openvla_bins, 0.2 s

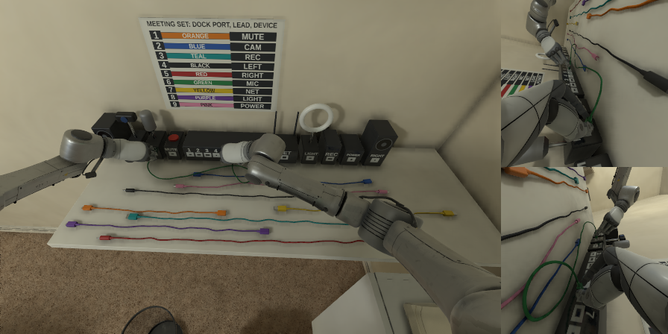R -65 -29 831, -5 5 100, -100 -5 -4, 2, tips 17 38 133, 17 64 136, 7 49 67, -11 46 60. L -378 -35 837, 2 5 100, -100 -1 3, 2, tips 16 -38 134, 18 -63 136, 7 -49 67, -11 -47 60. Base. Head 0 47. Camera 633, 0 -68 -73

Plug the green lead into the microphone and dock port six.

128 127 131 128 128 128 0 129 133 124 130 123 124 128 128 128 128 128 128 128 127 130 128 128 128 0 126 128 128 128 128 128 128 128 128 128 128 128 128 128 128 128 128
